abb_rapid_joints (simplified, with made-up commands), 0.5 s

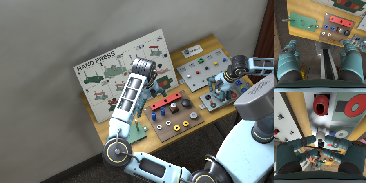R joints 9 61 -28 127 -120 70 57, 405 -198 20, 25 33 -91, -95 24 -18, 15, tips 19 -16 109, 19 16 109, -19 13 108, -19 -14 108. L joints 106 36 -90 97 -76 97 -28, 466 120 244, 0 0 -100, 0 -100 0, 112, tips 19 66 131, 19 -66 131, -19 -66 131, -19 66 131. Torso joints 676. Base. Camera -139 514 1458, 47 -27 -84, -64 -77 -11
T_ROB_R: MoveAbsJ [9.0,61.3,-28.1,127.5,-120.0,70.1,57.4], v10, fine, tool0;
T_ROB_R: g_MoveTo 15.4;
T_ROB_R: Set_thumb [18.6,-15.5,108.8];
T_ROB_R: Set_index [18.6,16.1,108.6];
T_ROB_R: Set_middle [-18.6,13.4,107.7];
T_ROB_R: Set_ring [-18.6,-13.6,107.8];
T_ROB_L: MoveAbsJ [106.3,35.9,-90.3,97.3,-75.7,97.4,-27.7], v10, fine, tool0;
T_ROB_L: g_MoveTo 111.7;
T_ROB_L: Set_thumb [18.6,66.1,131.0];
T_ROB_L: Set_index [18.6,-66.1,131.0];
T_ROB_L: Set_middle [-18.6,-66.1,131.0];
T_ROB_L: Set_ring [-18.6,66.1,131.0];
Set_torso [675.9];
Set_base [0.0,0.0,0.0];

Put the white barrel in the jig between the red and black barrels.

T_ROB_R: MoveAbsJ [7.6,61.4,-28.6,127.8,-122.7,68.2,57.7], v20, fine, tool0;
T_ROB_R: g_MoveTo 0.5;
T_ROB_R: Set_thumb [18.6,-14.3,108.5];
T_ROB_R: Set_index [18.6,13.4,107.4];
T_ROB_R: Set_middle [-18.6,14.1,107.9];
T_ROB_R: Set_ring [-18.6,-14.2,107.9];
T_ROB_L: MoveAbsJ [106.3,35.9,-90.3,97.3,-75.7,97.4,-27.6], v10, fine, tool0;
Set_base [-0.1,-0.1,0.0];
